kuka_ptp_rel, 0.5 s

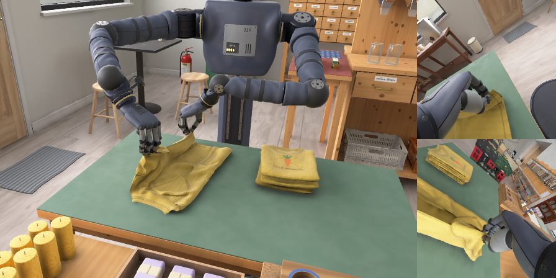R joints 84 50 -98 77 121 -48 -57, 613 -233 134, 7 4 -100, 37 93 7, 0, tips 15 45 122, 23 56 125, 3 57 125, -13 52 122, -27 53 109. L joints 60 9 -89 104 66 -56 -1, 312 -154 66, -9 1 -100, 8 100 0, 0, tips 16 -47 120, 16 -59 126, 4 -55 124, -12 -52 122, -27 -54 110. Torso joints 696. Base. Camera 1471 15 583, -90 -8 -43, -11 99 3

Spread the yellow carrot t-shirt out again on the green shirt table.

R: PTP_REL {A1 -3.94, A2 5.72, A3 4.68, A4 -0.34, A5 5.10, A6 -1.78, A7 -7.23}
R: GRIP(0.3)
L: PTP_REL {A1 -0.21, A2 -3.13, A3 -0.17, A4 -1.90, A5 -1.07, A6 -0.41, A7 1.40}
